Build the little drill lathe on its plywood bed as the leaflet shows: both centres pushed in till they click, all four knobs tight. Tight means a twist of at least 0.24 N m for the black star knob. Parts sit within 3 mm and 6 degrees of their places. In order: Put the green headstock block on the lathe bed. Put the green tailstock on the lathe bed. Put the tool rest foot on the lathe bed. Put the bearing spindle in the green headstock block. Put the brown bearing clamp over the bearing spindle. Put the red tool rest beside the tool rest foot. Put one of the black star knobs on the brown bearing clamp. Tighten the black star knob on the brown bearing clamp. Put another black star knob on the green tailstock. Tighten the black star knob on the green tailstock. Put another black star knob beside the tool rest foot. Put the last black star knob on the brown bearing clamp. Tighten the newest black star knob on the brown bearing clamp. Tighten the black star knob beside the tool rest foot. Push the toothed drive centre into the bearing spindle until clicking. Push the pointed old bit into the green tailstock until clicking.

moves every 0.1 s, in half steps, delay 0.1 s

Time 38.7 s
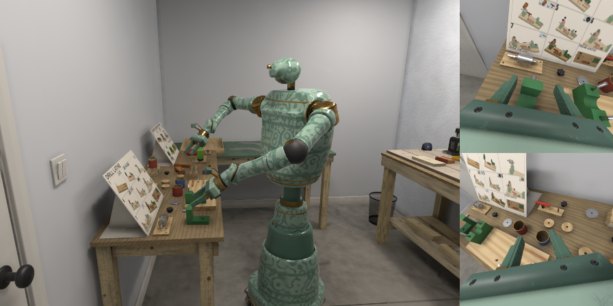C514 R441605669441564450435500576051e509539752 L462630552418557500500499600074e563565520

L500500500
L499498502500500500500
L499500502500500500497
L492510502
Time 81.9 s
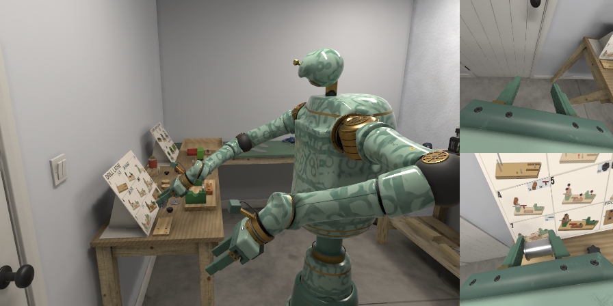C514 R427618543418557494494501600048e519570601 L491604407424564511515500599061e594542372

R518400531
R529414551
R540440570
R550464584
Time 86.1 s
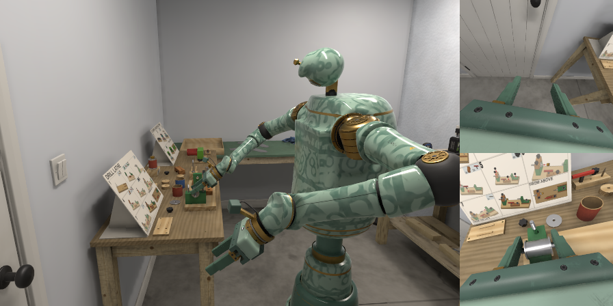C514 R455632592418557494494501600058e550566636 L491604407424564511515500599061e594542372

hold
R514472500 L491500542500490500507
R529444503 L481500586499480502514
R538434508501498498500 L475498606499474504500
R543434512502494497500 L475498606499474504506
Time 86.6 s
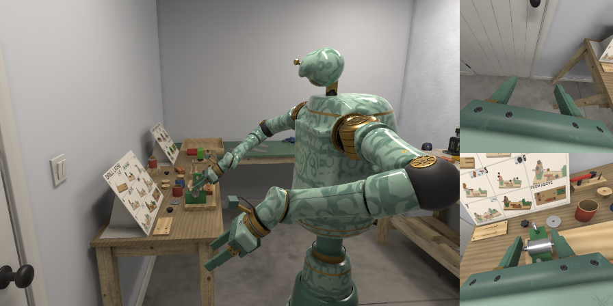C514 R459624593418557494493501600058e554560640 L488605418423563504506501600075e581547374

R554434520502486494500 L476498604499474504500
R568438529501480491500 L478498604499474504508
R574440538501476491500 L478496604498474503500
R569444537501476491500 L478496604498474503507e378558592
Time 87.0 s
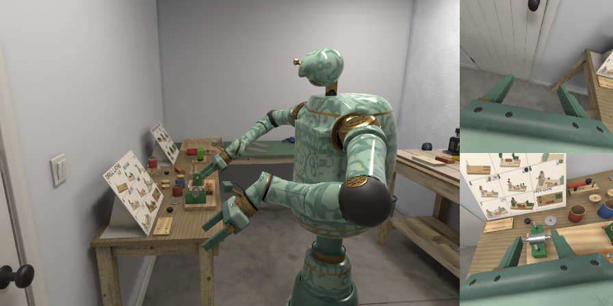C514 R471611598422561486483500598058e569546648 L483604441422561489486500599089e555560385

R545464523500484493500 L478498604498476503500
R517486507499492497500 L477500603497476505506
L477500603498474503500
L477498605499474504508
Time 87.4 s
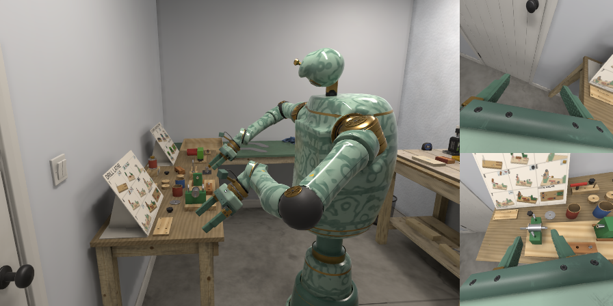C514 R479604602426564479473500596058e576540649 L478604463423559474468501595102e535572410

L480496605499476504500
L483496597499478504500
L490498561498486503500
hold
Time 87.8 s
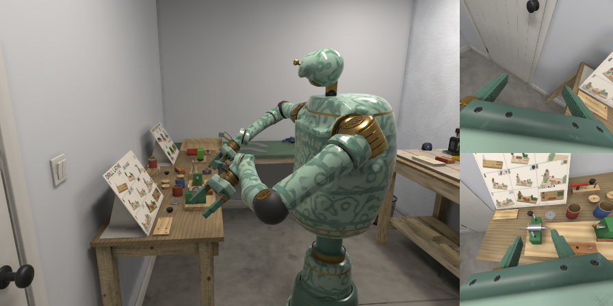C514 R479605602426564479473500596058e576540649 L474604484428558461452500588110e529582436

hold
hold
hold
hold
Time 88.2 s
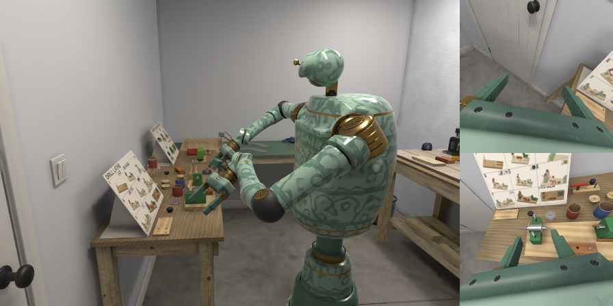C514 R479605602426564479473500596058e576540649 L474604485428557460452500588110e529582436

hold
R502500501
hold
hold
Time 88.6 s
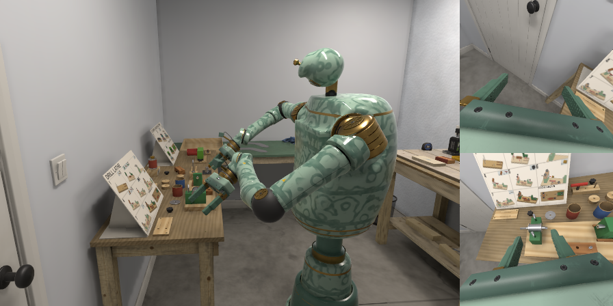C514 R479605602426564479473500596058e576540649 L474604485428557460452500588110e529582436

hold
hold
B500498500
B501494500
R500500500 B501491500
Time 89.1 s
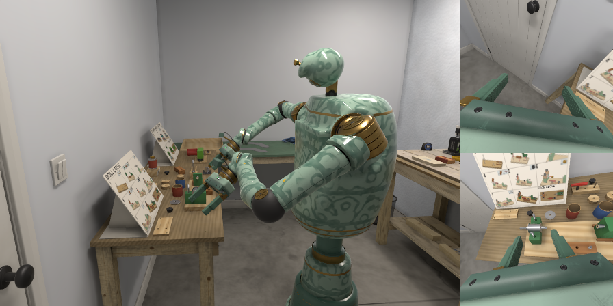C514 R479605602426564479473500596058e576540650 L474604485428557460452500588110e528582437

B502489500
B502486500
B503482500
B503479500
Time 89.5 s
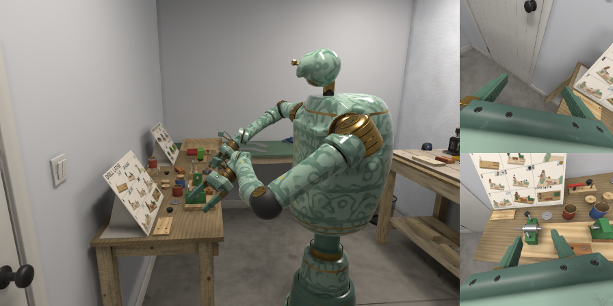C514 R478605608426564479473500596058e574540656 L473604490428557460452500588110e527582443

B503477500
B504474500
B505471500
B505469500
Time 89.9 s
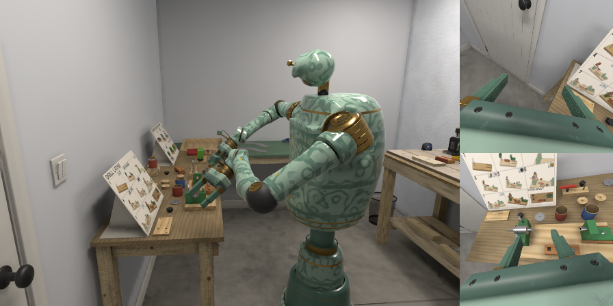C514 R475605618426564479473500596058e572540667 L470604501428557460452500588110e525582454

B505467500
B505464500
B505461500
B506459500
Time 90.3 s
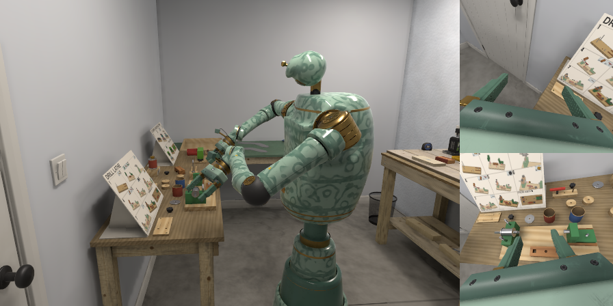C514 R472605633426564479473500596058e569540682 L467604515428557460452500588110e522582469

B507457500
B507455500
B507453500
B507452500
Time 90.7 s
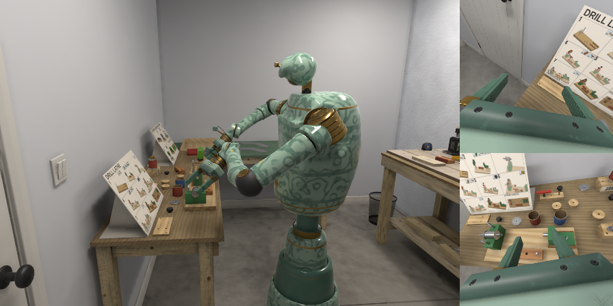C514 R468605649426564479473500596058e566540696 L463604532428557460452500588110e518582483

B507450500
B508448500
B508446500
B508445500
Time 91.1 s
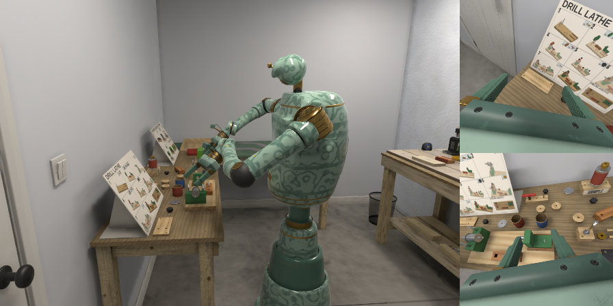C514 R463605673426564479473500596058e560540723 L458604556428557460452500588110e512582510

B508445500
B508444500
B509442500
B509442501
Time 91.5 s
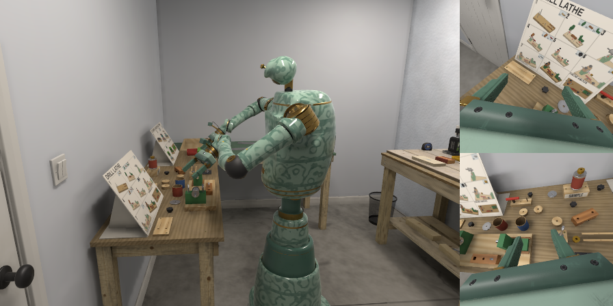C514 R458605696426564479473500596058e554540747 L453604579428557460452500588110e507582534

B509441501
B509441500
B508441500
B508441500
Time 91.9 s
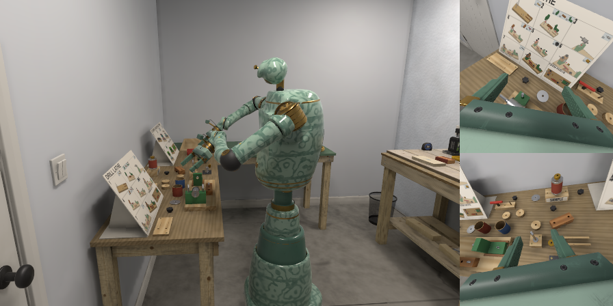C514 R452605721426564479473500596058e549540772 L447604604428557460452500588110e502582559

B509441500
B509441500
B509441500
B509442500
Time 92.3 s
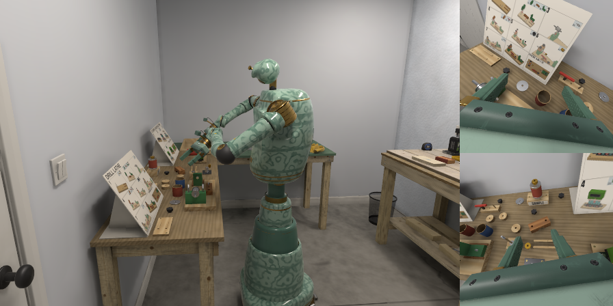C514 R447605747426564479473500596058e543540797 L442604629428557460452500588110e496582584

B508443500
B508443500
B508444500
B508446500
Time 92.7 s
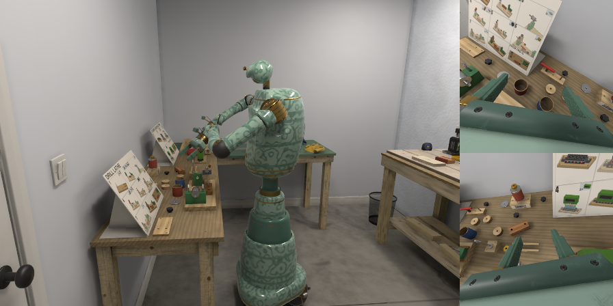C514 R442605771426564479473500596058e538540821 L437604654428557460452500588110e491582608

B508447500
B508448500
B508450500
B507452500
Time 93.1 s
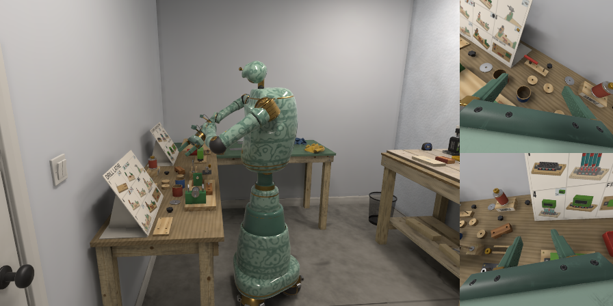C514 R436605793426564479473500596058e533540843 L432604676428557460452500588110e486582630

B507453500
B507455500
B506457500
B506460500
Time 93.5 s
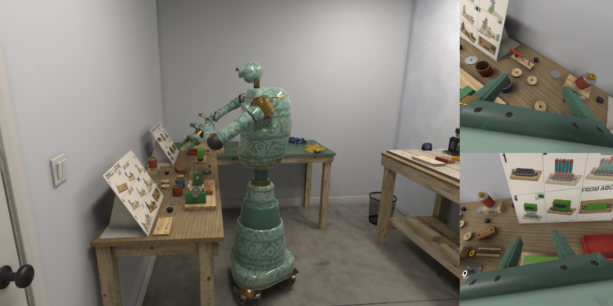C514 R432605813426564479473500596058e529540862 L427604696428557460452500588110e482582650

B506462500
B505464500
B505467500
B505469500
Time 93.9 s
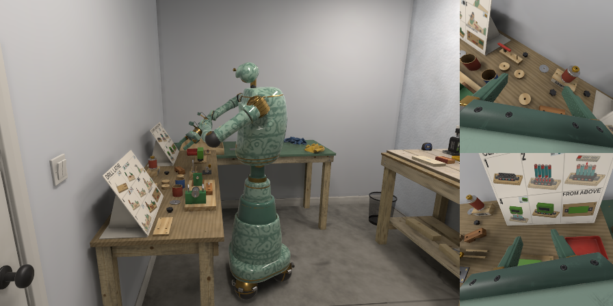C514 R428605829426564479473500596058e525540878 L424604712428557460452500588110e478582665

B504471500
B503474500
B503478500
B503480500
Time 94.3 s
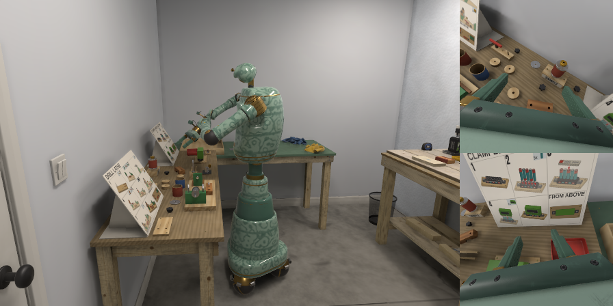C514 R426605841426564479473500596058e523540889 L421604724428557460452500588110e476582676

B503483500
B502486500
B502489500
B501492500
